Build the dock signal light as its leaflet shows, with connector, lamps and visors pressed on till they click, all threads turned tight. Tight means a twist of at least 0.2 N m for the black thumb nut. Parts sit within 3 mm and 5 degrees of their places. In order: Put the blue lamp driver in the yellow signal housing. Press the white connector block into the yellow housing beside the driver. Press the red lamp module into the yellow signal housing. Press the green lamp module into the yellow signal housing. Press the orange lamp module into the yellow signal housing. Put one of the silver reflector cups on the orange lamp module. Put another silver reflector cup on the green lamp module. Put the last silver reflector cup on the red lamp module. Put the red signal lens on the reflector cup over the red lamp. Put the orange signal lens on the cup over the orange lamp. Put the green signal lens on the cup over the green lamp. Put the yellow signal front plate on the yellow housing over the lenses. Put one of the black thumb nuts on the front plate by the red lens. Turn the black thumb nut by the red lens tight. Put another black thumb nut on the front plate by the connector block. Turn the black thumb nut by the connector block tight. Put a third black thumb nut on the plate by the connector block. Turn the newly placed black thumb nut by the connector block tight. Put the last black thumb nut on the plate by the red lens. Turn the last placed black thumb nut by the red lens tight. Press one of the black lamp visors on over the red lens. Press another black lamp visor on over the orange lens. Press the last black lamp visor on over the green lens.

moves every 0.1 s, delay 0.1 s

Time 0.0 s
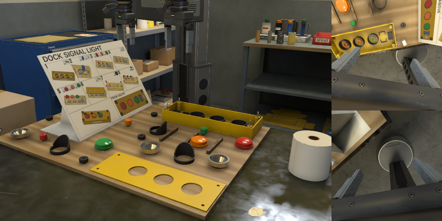C520 R454553618500600500443500582110e409453644 L511547531500600500444500583110e562444528

hold
B500500506
B500500520
L501500500 B500500537
B500500544
B500500537
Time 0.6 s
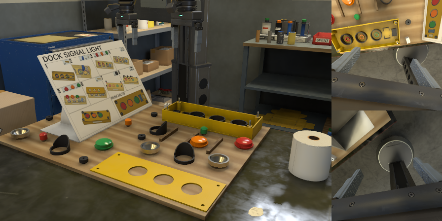C520 R459554613500600500437500577110e411453635 L522547532500600500437500578110e574444533

B500500520
hold
hold
L496499501
hold
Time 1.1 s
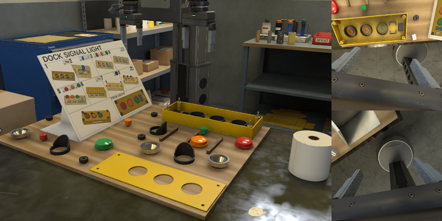C520 R461554611500600500434500575110e413453632 L527547532500600500434500575110e579444535

hold
hold
hold
L499499501
hold
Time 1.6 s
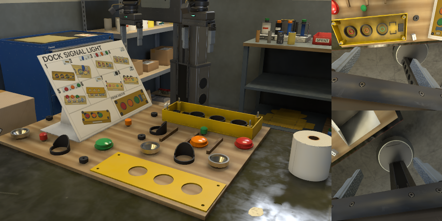C520 R461554611500600500434500575110e413453632 L527547532500600500434500575110e578444535

hold
R495491502500507500500
R488484504500516500500
R476491508500529500500
R468506509500539500500
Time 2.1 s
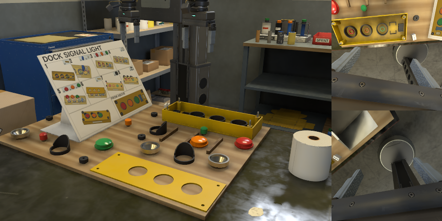C520 R457550612500600500450500586110e409450636 L528548532500600500434500575110e578444535

R465517503500546500500
R467521493500548500460
R471523482500549500460
R475523475500548500460
R477522469500548500467e495523496
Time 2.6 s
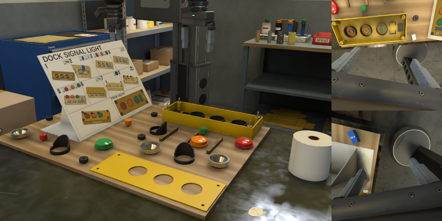C520 R442559608500600500526500597081e398461639 L527547532500600500434500575110e578444535

R477522467500549500500
R477522466500548501500
R477523465499548501500
R478525465499547501500
R478530465499547500500
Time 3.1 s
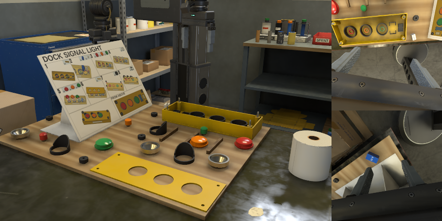C520 R431571592500600500588500548062e398474635 L527547532500600500434500575110e578444535

R480539468499543500500
R483546473499537500500
R489545482500525501500
R495538490500513501500
R499523496499504501500
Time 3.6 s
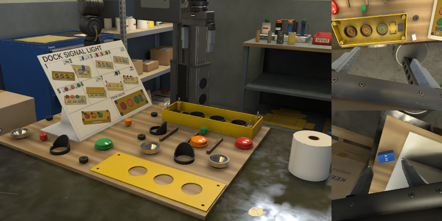C520 R424590581500600501600500497062e403492631 L527547532500600500434500575110e578444535

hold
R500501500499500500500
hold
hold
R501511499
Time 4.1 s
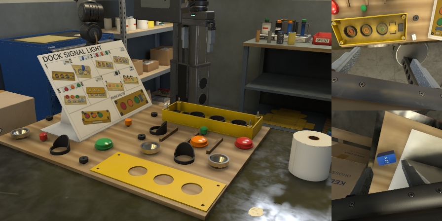C520 R424593581500600500600500496062e404494631 L527547532500600500434500575110e578444535

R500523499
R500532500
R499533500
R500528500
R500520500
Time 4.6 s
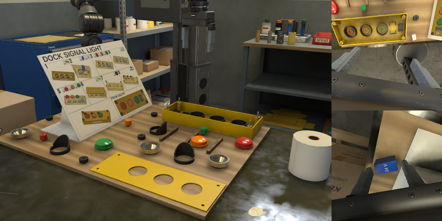C520 R424606581500600501600500496062e408504630 L527547532500600500434500575110e578444535

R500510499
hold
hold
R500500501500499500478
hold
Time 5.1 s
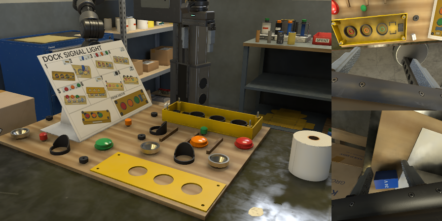C520 R424608580500600500600500496058e409506629 L527547532500600500434500575110e578444535

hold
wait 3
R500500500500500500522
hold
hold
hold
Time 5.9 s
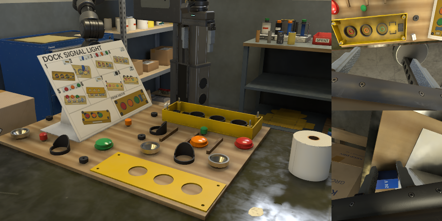C520 R424609580500600500600500497050e409506629 L527547532500600500434500575110e578444535

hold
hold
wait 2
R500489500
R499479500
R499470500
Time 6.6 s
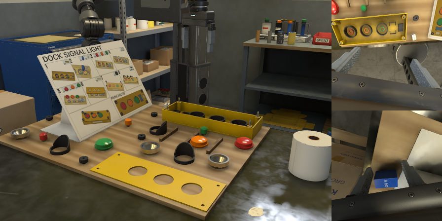C520 R424605580500600500600500497062e407503630 L527547532500600500434500575110e578444535

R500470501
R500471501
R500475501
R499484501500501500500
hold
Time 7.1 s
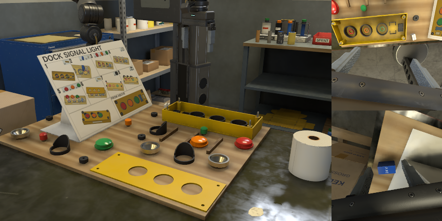C520 R423592580500600500600500496062e404494631 L527547532500600500434500575110e578444535

hold
hold
R499501492500504500500
R497502484500508500500
R495502480500510500500
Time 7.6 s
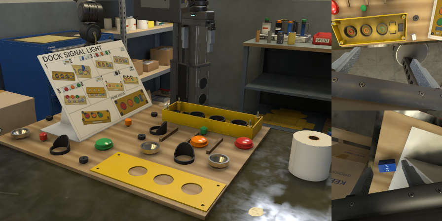C520 R423593578500600500600500491062e406495629 L527547532500600500434500575110e578444535

R496502482500509500500
R497501489
hold
hold
hold
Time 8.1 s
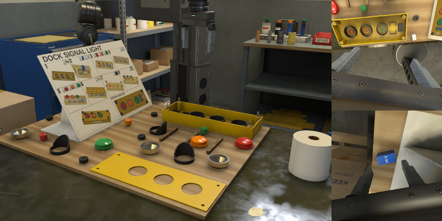C520 R422593573500600500599500483062e411497627 L527547532500600500434500575110e578444535

hold
R500511500
R500523500
R500533500
R500532500
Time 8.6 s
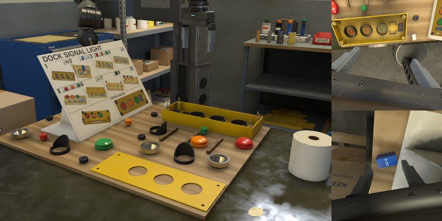C520 R422600573500600500599500484062e413502626 L527547532500600500434500575110e578444535

R499526500
R500518500
hold
hold
R499500500
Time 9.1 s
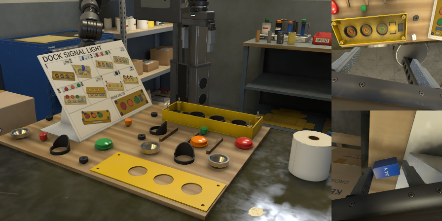C520 R422608573500600500599500484062e416508626 L527547532500600500434500575110e578444535

R500500500500500500478
hold
hold
hold
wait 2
R501490509
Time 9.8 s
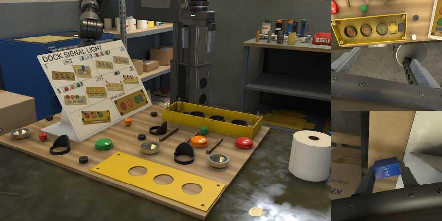C520 R422608573500600500599500484048e416508626 L527547532500600500434500575110e578444535

R504480519
R507476537500499500500e455476521
R512481553e454480525
R515485565500498499500
R516487570500498499500
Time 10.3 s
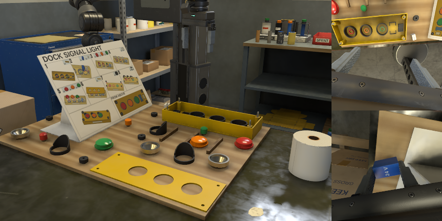C520 R425600588499600500599501485048e398500636 L527547532500600500434500575110e579444535

R516488571501497500500
R517490572
R518490574501498500500
R518490574501498499500e483498518
R517490573501497499500e490498512
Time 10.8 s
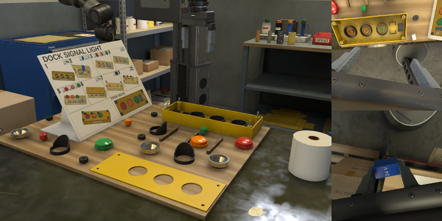C520 R433595622499600499599500488048e385498648 L527547532500600500434500575110e578444535

R518491570
R516493557501498500500
R514494542e508499490
R509497524e508496489
hold
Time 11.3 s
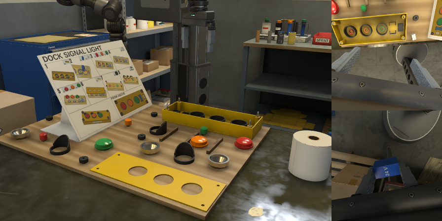C520 R441591649500600499600500492048e386498647 L527547532500600500434500575110e578444535

hold
hold
hold
B500500504
B500500512
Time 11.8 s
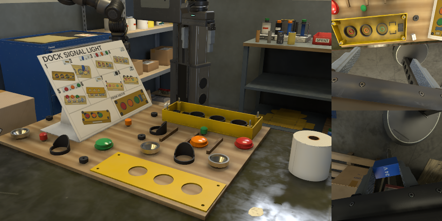C520 R441591650500600500600500492048e386497646 L527547532500600500434500575110e579444535

B500500522
B500500532
L502500500 B500500540
R501499500500499500500 B500500548
B500500555
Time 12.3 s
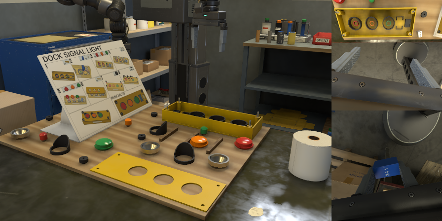C520 R444591643500600500600500502048e390498631 L542547534500600500427500568110e595444545

B500500562
R500500500 B500500569
L501500501 B500500573
B500500579
B500500581
